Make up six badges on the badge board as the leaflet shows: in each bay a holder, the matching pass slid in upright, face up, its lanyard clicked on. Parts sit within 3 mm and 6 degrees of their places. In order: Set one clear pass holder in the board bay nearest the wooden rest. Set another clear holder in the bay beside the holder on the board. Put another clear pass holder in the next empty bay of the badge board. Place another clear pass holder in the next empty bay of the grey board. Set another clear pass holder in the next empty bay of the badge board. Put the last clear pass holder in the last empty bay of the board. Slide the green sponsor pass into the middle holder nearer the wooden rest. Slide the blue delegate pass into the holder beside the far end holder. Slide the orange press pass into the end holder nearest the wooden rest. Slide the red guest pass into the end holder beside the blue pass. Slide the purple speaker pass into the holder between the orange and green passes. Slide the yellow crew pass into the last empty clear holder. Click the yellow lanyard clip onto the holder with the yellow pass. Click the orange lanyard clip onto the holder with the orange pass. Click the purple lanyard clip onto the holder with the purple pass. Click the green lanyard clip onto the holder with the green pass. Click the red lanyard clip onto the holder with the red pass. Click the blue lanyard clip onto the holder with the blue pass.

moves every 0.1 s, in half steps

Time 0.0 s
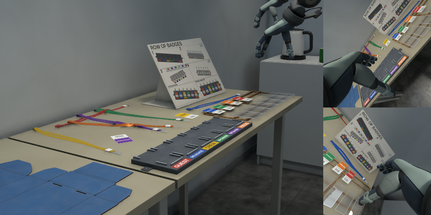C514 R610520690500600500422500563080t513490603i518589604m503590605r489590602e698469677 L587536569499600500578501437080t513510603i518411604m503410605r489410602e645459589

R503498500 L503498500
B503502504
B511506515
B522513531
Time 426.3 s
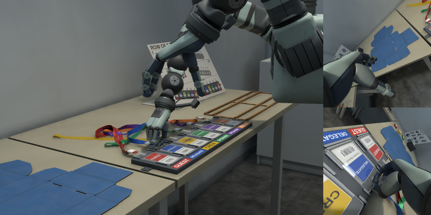C514 R496601545500600500445500417000t514534589i517542590m505536558r492534551e536494590 L505537441500600500598500479080t513510603i518411604m503410605r489410602e547459485

R502480506t500488502i498516502m500501503r500500505
R495470506t499487501i497517502m500501503
R480470517t499488502i498513502
R466478528m500499502
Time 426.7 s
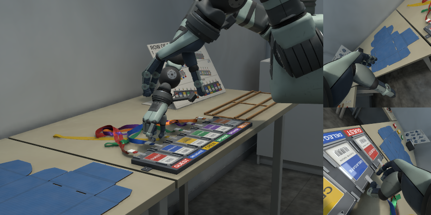C514 R493596547500600501445500417013t514522590i514558591m505537561r492534555e538491591 L505536441499600500598501479080t513510603i518411604m503410605r489410602e547459485

R455488533
R457496532
R473498520
hold
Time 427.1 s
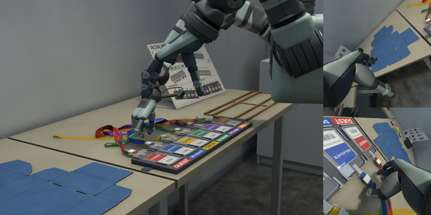C514 R485595553500600500445500417015t514520591i514559591m505536562r492534556e537493595 L505536442500600500598500479080t513510603i518411604m503410605r489410602e547459485

hold
hold
hold
hold
R510476513t500496500i500503500
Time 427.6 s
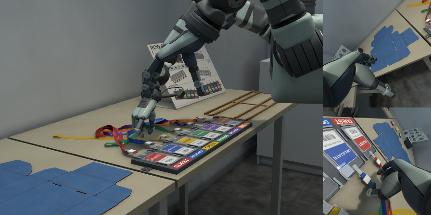C514 R486595552500600501445500417015t514520591i514559591m505536562r492534556e537493595 L505536441500600500598500479080t513510603i518411604m503410605r489410602e547459485

R519452526t499493500i499507500
R533440548t499490501i499510500
R546448565t499489503i499510503
R555468581
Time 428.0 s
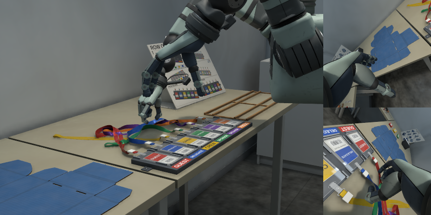C514 R492585561499600501445500417029t513511592i513568592m505536562r492534556e544482601 L505536441499600500598500479080t513510603i518411604m503410605r489410602e547459485

R559488586
R560500588499500498500i500501500
R561504589
R561504589
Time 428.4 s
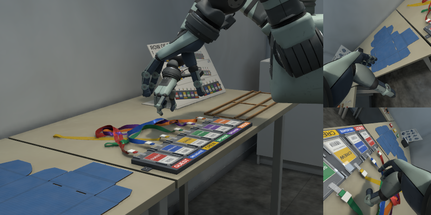C514 R504584580500600500444500417035t513507594i513572594m505536562r492534556e551477613 L505536442500600500598500479080t513510603i518411604m503410605r489410602e547459485

R561504589
R561504589500500500500
R560504588
R560504588
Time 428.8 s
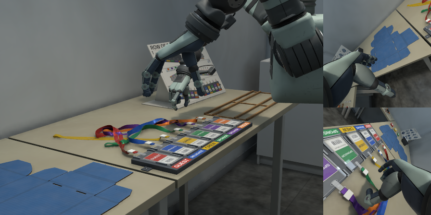C514 R516585599499600500444500417035t513506594i513572594m505536562r492534556e559476625 L505536442500600500598500479080t513510603i518411604m503410605r489410602e547459485

R561504589
R561504586
R558504582
R546502568
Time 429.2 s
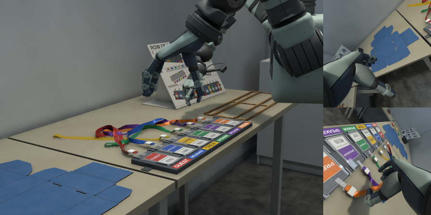C514 R529586617499600500444500417035t513506594i513572594m505536562r492534556e569476636 L505536442500600500598500479080t513510603i518411604m503410605r489410602e547459485

R535502551
R520502527
R509500508
hold
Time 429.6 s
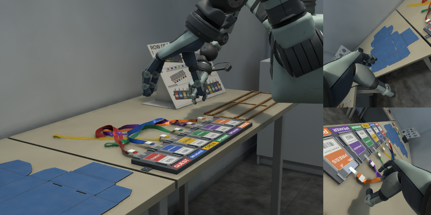C514 R533586624499600500444500417035t513506594i513572594m505536562r492534556e572476639 L505536442500600500598500479080t513510603i518411604m503410605r489410602e547459485

hold
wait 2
Ri500501501
Rt500497505i501505507m499501510
Rt501491509i503511510m498511528
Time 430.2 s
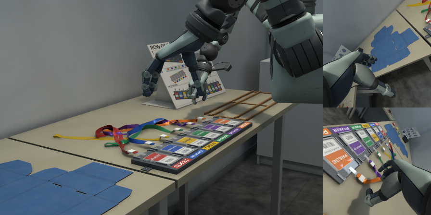C514 R533586624500600500444500417036t513506595i513574596m505536564r492534556e572476638 L505536442500600500598500479080t513510603i518411604m503410605r489410602e547459485

Rt501486509i504514508m499535540
Rt502487505i505509504m500546532
Rt500492501i505503501m501543515
Rt499496500i503502500
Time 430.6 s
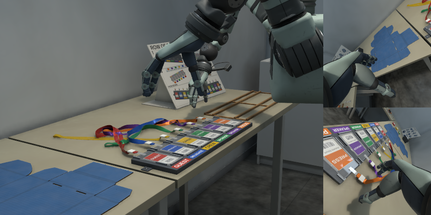C514 R533586624500600500444500417079t514491603i518587604m504578606r492534556e572476638 L505536442500600500598500479080t513510603i518411604m503410605r489410602e547459485

Rm501511500
hold
Rt499498499i498500500m499507499
Rt499490496i498500500m498517495
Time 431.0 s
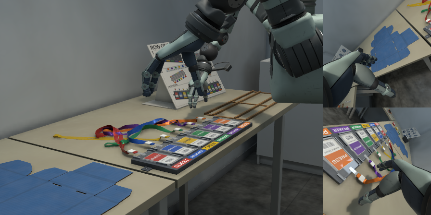C514 R533586624500600500444500417080t513489603i519589604m505590605r492534556e572476638 L505536442500600500598500479080t513510603i518411604m503410605r489410602e547459485

Rt499487494m499518494
Rm499516493
Rm500511494
Rm500508496
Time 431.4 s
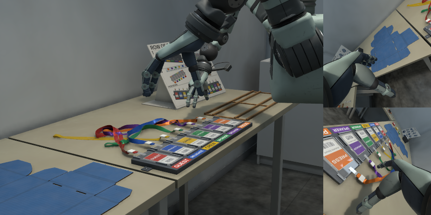C514 R533586624500600500444500417080t512477598i518589604m504610598r492534556e572476638 L505536442500600500598500479080t513510603i518411604m503410605r489410602e547459485

Rm500506498
Rm500504499
Rm500504498
Rm500503498
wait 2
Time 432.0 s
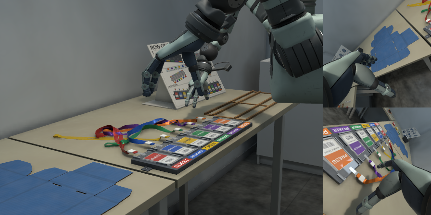C514 R533586624500600500444500417080t512476597i518589604m504619594r492534556e572476638 L505536442500600500598500479080t513510603i518411604m503410605r489410602e547459485

R517508500
R536518498
R555530494
R562534494
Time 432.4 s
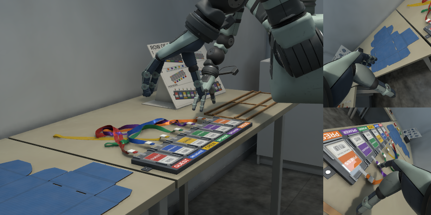C514 R542591623500600500444500417080t512476597i518589604m504619594r492534556e573478640 L505536442500600500598500479080t513510603i518411604m503410605r489410602e547459485

R555530494
R542520496
R523510498
hold
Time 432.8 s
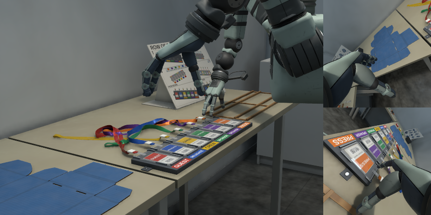C514 R549595623500600500444500417080t512476597i518589604m504619594r492534556e574480644 L505536442499600500598500479080t513510603i518411604m503410605r489410602e547459485

hold
hold
hold
R503502498503500498500
R504506495506500495500
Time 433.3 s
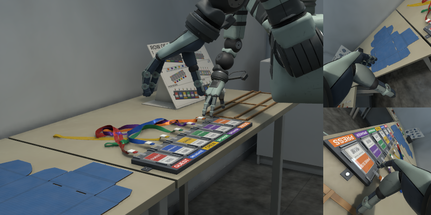C514 R549595623501600502444502417080t512476597i518589604m504619594r492534556e574480643 L505536442499600500598500479080t513510603i518411604m503410605r489410602e547459485

R504514495506500495500
R503520498
R502516499
hold
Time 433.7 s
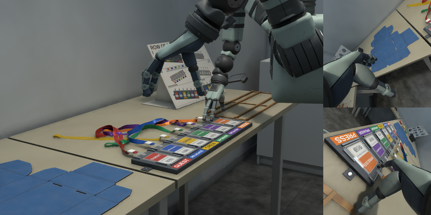C514 R549598622502600504445504417080t512476597i518589604m504619594r492534556e571482643 L505536442500600500598500479080t513510603i518411604m503410605r489410602e547459485

Ri500497501
Ri500492503
Ri500497501
R508502504i500497501
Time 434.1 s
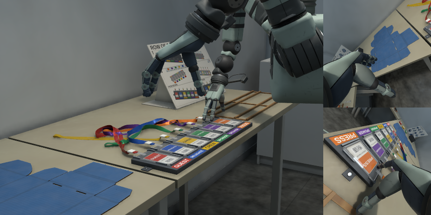C514 R549598622502600503445504417080t512476597i518588605m504619594r492534556e571482643 L505536442500600500598500479080t513510603i518411604m503410605r489410602e547459485

R513504508
R519504509
R519502506i501497501
R514502505i502497501
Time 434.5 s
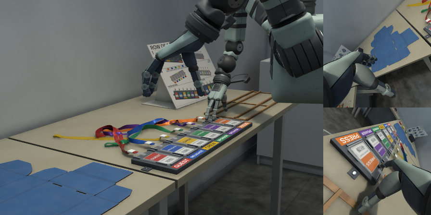C514 R552598623502600503444504417080t512476597i517591604m504619594r492534556e572483644 L505536442500600500598500479080t513510603i518411604m503410605r489410602e547459485

R507500502
R500488507
R497478510
R496482508502500499500
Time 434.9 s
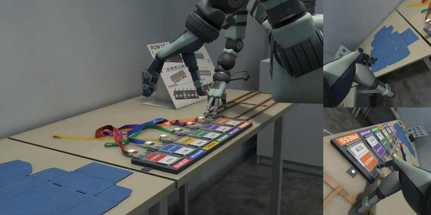C514 R551596625502600504444504417080t512476597i519588605m504619594r492534556e573480643 L505536442500600500598500479080t513510603i518411604m503410605r489410602e547459485

R500492503
hold
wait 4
R500500497
hold
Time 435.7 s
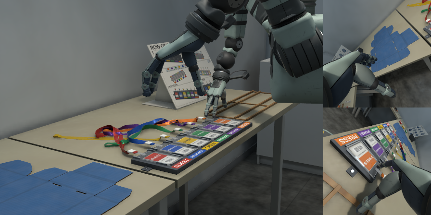C514 R551595625503600504444505417080t512476597i519587605m504619594r492534556e573480642 L505536442499600500598500479080t513510603i518411604m503410605r489410602e547459485

hold
hold
R498470501t501516507i501494501m502467512
R490442503t501520507i501493500m502463511
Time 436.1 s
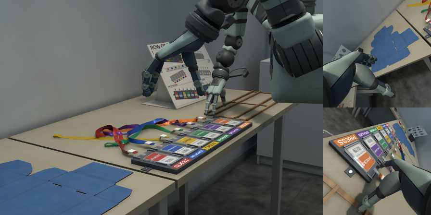C514 R550592625503600504444505417080t512483601i519584605m505604602r492534556e574478641 L505536442500600500598500479080t513510603i518411604m503410605r489410602e547459485

R467426502497500502500t501521506i501494500m501466508
R445426506495500504500t500514502i500495500m500483501
R440442510494500505500t500506500i500496500m500495500
R450462510495500504500t500504500m500496500
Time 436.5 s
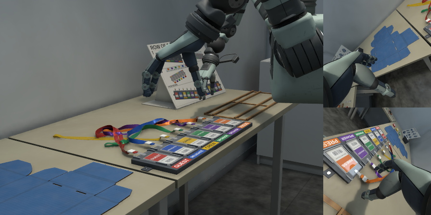C514 R539578626500600501444501417065t513500604i520577605m505579605r492534556e578470635 L505536441499600500598500479080t513510603i518411604m503410605r489410602e547459485

R472480506t500509501i500494501m500495500r500500499
R491492502t500502500i500499500m500497500r499500500
Rm500499500r499500500
Rr500500501
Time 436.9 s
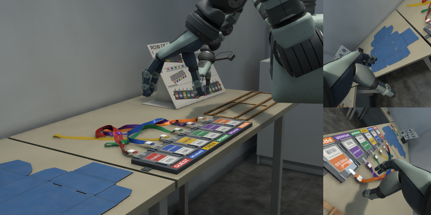C514 R537577627500600500444500417059t513504605i520575605m505576605r491534555e579469634 L505536442499600500598500479080t513510603i518411604m503410605r489410602e547459485

Rt500498500
Ri500501500r501500500
hold
hold
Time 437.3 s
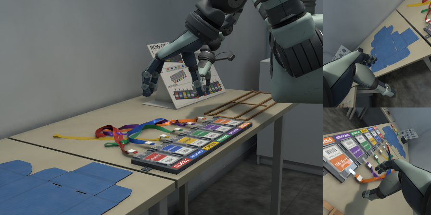C514 R537577627500600500444500417061t513502605i520576605m505576605r492534556e578469634 L505536442500600500598500479080t513510603i518411604m503410605r489410602e547459485

hold
hold
hold
hold
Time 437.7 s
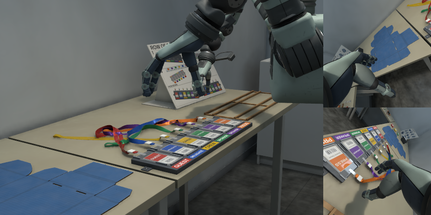C514 R537577627500600500444500417061t513502605i520576605m505576605r492534556e578469634 L505536442500600500598500479080t513510603i518411604m503410605r489410602e547459485

done
